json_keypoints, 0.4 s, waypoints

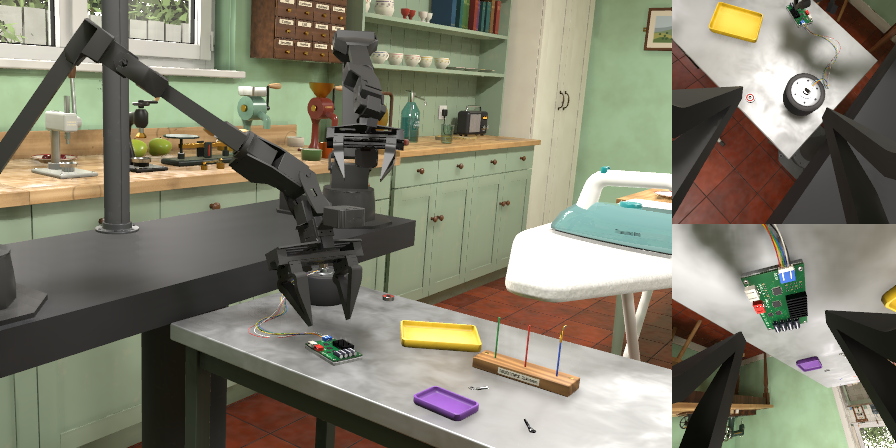R 446 -141 56, 45 -16 -88, 31 95 -2, 66. L 291 170 215, 37 -59 -72, -86 -50 -3, 66. Camera 1019 -964 391, -56 81 -20, 82 58 5
{"right": {"points": [392.3, -121.4, 161.0, 433.1, -182.1, 56.5, 459.9, -100.4, 55.0]}, "left": {"points": [246.5, 241.0, 300.5, 253.5, 148.2, 213.5, 327.8, 191.5, 215.8]}}

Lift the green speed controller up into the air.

{"right": {"points": [414.4, -127.2, 124.1, 452.0, -187.0, 18.0, 481.3, -106.2, 17.6]}, "left": {"points": [246.5, 241.1, 300.4, 253.5, 148.3, 213.4, 327.8, 191.6, 215.7]}}
